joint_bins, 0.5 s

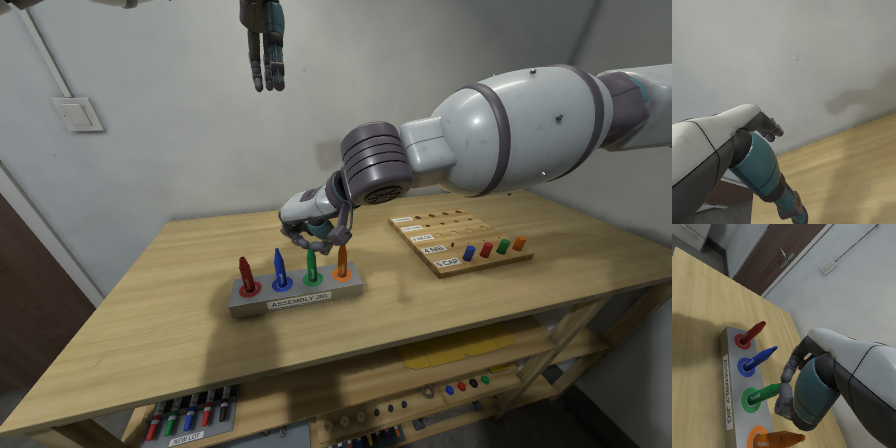R joints -15 122 59 136 62 -54 47, 634 -149 972, 25 -14 -96, 79 61 12, 0, tips 25 44 133, 29 66 135, 9 55 82. L joints 148 6 -71 69 70 -100 58, 818 -144 1276, 0 0 -100, -100 0 0, 119, tips 22 14 152, 30 -130 154, 6 -130 154. Torso joints 290. Base. Camera 256 -37 1263, 78 -36 -52, -41 -91 0

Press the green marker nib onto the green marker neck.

126 128 127 128 125 129 129 0 129 133 126 129 124 125 128 129 127 128 128 128 127 128 128 128 255 128 128 128 128 128 128 128 128 128 128 128 128 128
